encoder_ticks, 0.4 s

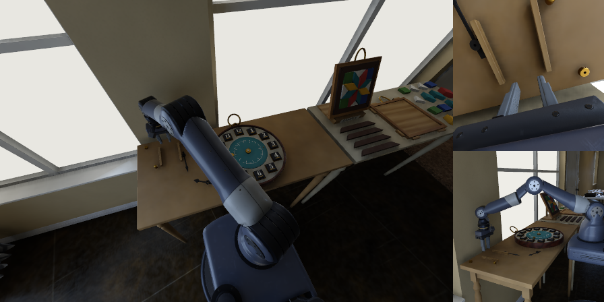R joints -24 71 40 0 70 25, 641 266 51, 0 0 -100, 0 100 0, 34. Torso joints 516. Base. Camera 10 131 734, 56 -18 -81, -30 -95 0
1770,2855,2498,2052,2839,2327,34,516,0,0,2048

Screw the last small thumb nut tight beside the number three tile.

1769,2856,2497,2051,2839,2328,34,516,0,27,2048
